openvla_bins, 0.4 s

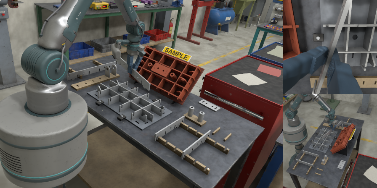R -60 -129 1373, -12 86 50, -86 16 -48, 6. Base. Camera 692, 12 -87 -49

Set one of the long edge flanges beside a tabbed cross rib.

173 169 105 134 84 103 0 128 128 128
